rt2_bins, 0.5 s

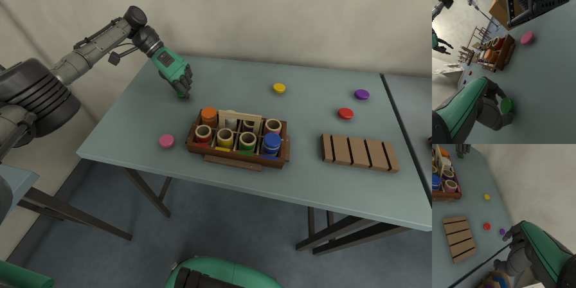R 519 -320 189, 10 -13 -99, 81 58 0, 30, tips 15 16 124, 15 78 126, 7 44 74, -10 40 66, -21 39 59. L 618 269 19, 22 -13 -97, 51 86 0, 20, tips 15 -22 124, 16 -71 125, 6 -44 72, -10 -40 63, -21 -39 57. Base. Camera 159 20 429, 55 18 -81, 24 -97 -5

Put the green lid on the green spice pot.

0 128 128 128 128 128 128 175 128 128 128 128 128 128 128 128 128 128 128 128 128 128 128 125 123 187 128 128 130 242 128 127 128 128 129 128 128 128 124 128 127 124 128 128 126 128 128 128
